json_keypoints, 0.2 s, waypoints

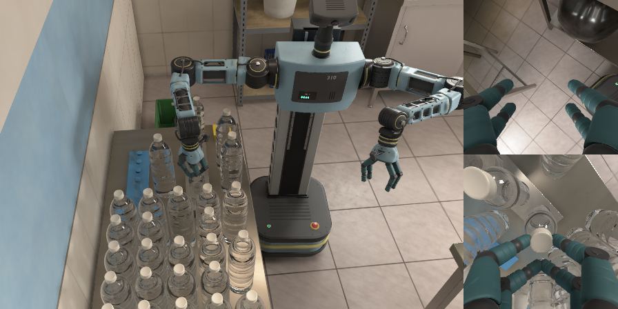R 380 -473 229, 0 1 -100, 64 77 0, 22, tips 19 -18 129, 19 20 130, -19 5 126, -19 -4 125. L 485 161 294, 41 -7 -91, -70 -66 -27, 71, tips 19 43 131, 19 -44 131, -19 -44 131, -19 44 131. Base. Camera 1386 -366 1371, -69 2 -72, 2 100 1
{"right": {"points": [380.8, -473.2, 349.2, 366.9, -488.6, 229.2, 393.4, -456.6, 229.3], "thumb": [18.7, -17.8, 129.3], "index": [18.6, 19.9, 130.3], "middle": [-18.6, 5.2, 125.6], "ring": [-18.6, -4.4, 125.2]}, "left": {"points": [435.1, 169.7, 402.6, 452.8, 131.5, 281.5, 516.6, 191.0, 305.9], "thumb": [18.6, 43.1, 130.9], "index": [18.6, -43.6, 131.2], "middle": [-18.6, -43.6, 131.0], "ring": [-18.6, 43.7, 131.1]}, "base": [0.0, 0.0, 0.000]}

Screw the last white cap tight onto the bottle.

{"right": {"points": [371.3, -480.6, 340.8, 358.3, -484.8, 220.9, 383.7, -476.8, 220.8], "thumb": [18.7, 11.5, 113.7], "index": [18.6, -24.1, 101.3], "middle": [-18.6, -21.8, 105.9], "ring": [-18.6, 22.2, 105.6]}, "left": {"points": [435.6, 168.7, 402.8, 453.5, 130.8, 281.6, 516.9, 189.9, 306.0], "thumb": [18.6, 42.9, 130.9], "index": [18.6, -43.3, 131.2], "middle": [-18.6, -43.2, 131.0], "ring": [-18.6, 43.5, 131.0]}}
